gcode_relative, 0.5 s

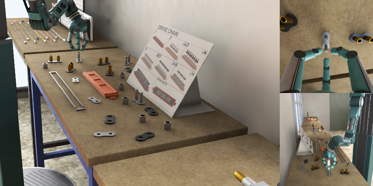R 479 77 68, 0 0 -100, -27 96 0, 29, tips 0 -23 152, 20 11 152, -20 12 152. Base. Camera -909 -1297 551, 77 53 -35, 58 -81 4

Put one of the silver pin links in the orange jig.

G91 G1 X0.0 Y-1.3 Z-21.3 A0.0 B0.0 C0.0 S13.0
M100 (thumb) 0.0 6.4 0.0
M100 (index) -5.9 -3.3 0.1
M100 (middle) 6.0 -3.0 0.1
